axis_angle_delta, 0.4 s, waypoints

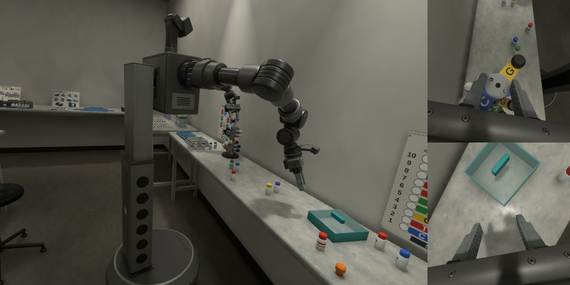R 355 -655 133, 21 -35 -91, -87 -50 0, 58. L 586 71 285, -20 -64 -74, -95 31 0, 41. Base. Camera -413 -1085 467, 57 79 -24, 82 -56 9

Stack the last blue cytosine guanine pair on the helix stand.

right position: 0.0 0.0 0.0
left position: 0.7 1.1 -0.8; rotation: 0.89 -0.19 0.41 0.2; gripper: 3.6
base: 0.0 0.0 0.0
